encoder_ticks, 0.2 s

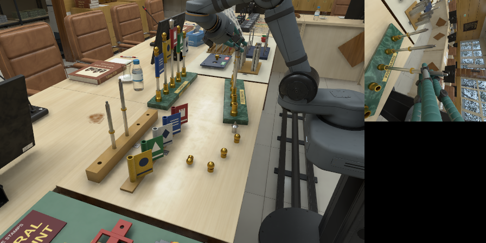R joints -13 20 20 96 -90 114 -34, 443 -233 262, -42 -74 -52, 21 -64 74, 19. Torso joints 631. Base. Camera 293 848 535, 30 -80 -52, -93 -36 0
1904,2279,2279,3136,1020,3349,1656,19,631,0,0,2048

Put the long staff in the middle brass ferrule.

1904,2279,2278,3137,1020,3349,1656,38,631,0,0,2048
